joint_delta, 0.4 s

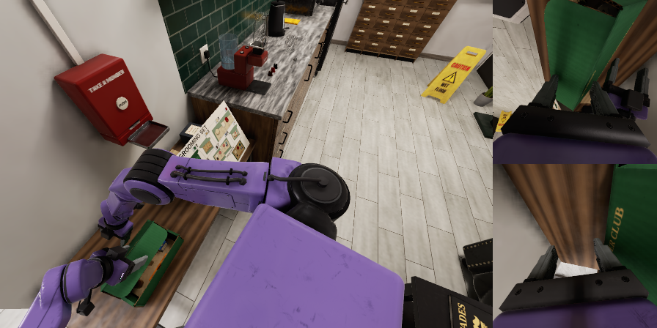R joints 93 -20 2 54 -138 23 50, 623 14 107, 30 39 -87, -92 -11 -37, 70. L joints 49 35 107 106 36 77 140, 462 11 190, 17 -40 -90, 98 13 13, 61. Torso joints 832. Base. Head -59 53. Camera 88 -64 840, 31 -52 -80, -86 -51 0

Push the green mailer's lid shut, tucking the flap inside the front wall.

R434480460423497506526500 L499499500498498498499499 B500500500
